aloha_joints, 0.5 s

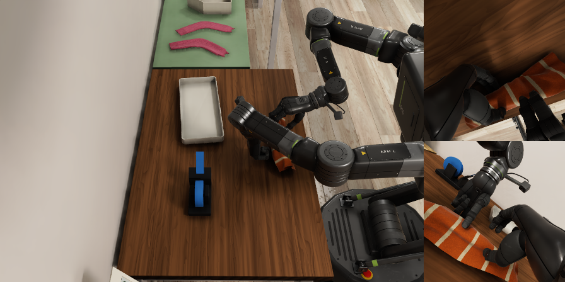R joints 102 33 -104 132 16 -83 99, 491 -40 74, 46 10 -88, 86 18 47, 40, tips 15 19 124, 24 74 125, 6 74 125, -10 40 66, -22 39 59. L joints 97 9 -91 51 109 -102 56, 506 25 38, -86 -19 -47, -46 -10 88, 35, tips 15 -20 125, 23 -70 125, 7 -69 126, -10 -42 57, -21 -41 52. Torso joints 182. Base. Camera 664 954 1078, 4 -68 -74, -100 -5 -1
[1.691, 0.155, -1.584, 0.893, 1.905, -1.778, 0.985, 0.36, 0.015, -0.020, 0.125, 0.023, -0.070, 0.125, 0.007, -0.069, 0.126, -0.010, -0.042, 0.057, -0.021, -0.041, 0.052, 1.773, 0.583, -1.823, 2.311, 0.288, -1.455, 1.728, 0.41, 0.015, 0.019, 0.124, 0.024, 0.074, 0.125, 0.006, 0.074, 0.125, -0.010, 0.040, 0.066, -0.022, 0.039, 0.059, 0.182, 0.000, 0.000, 0.000]

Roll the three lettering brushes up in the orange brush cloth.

[1.695, 0.157, -1.582, 0.898, 1.906, -1.780, 0.989, 0.21, 0.015, -0.027, 0.123, 0.023, -0.065, 0.124, 0.006, -0.066, 0.124, -0.011, -0.042, 0.058, -0.021, -0.041, 0.052, 1.736, 0.553, -1.850, 2.260, 0.236, -1.437, 1.744, 0.41, 0.015, 0.019, 0.124, 0.024, 0.074, 0.125, 0.006, 0.074, 0.125, -0.010, 0.040, 0.066, -0.022, 0.039, 0.059, 0.181, 0.000, 0.000, 0.000]
